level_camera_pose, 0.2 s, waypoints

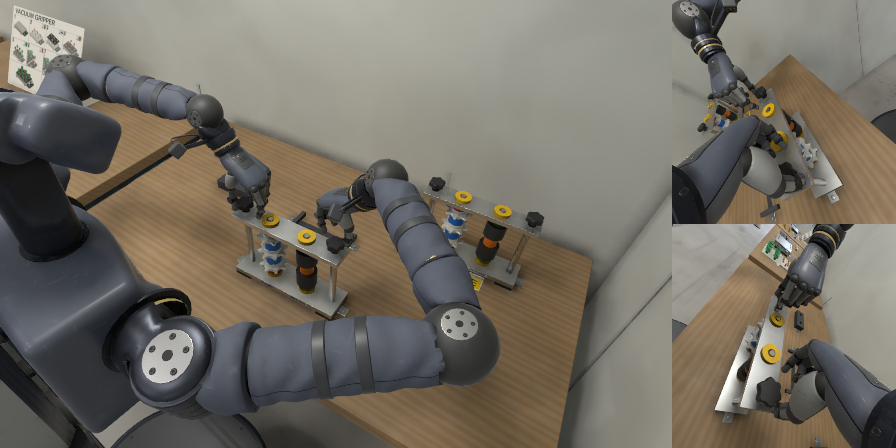R 21 633 639, 0 100 0, -70 0 71, 30, tips 8 14 124, 15 74 125, 6 44 74, -10 40 66, -22 39 60. L -164 635 712, -1 100 0, -86 -1 50, 30, tips 23 -13 125, 16 -73 125, 6 -43 74, -10 -40 66, -21 -39 59. Camera 849, 3 69 73, 100 -4 0
R505658410500600500430500571030t500500500i500500500m500500500r500500500l500500500 L459659428499600500414499550030t500500500i500500500m500500500r500500500l500500500

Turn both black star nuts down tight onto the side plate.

R501658401500600500430500571026t507504500i500501500 L461658437500600500414500551026t493495500i500497500l500500499
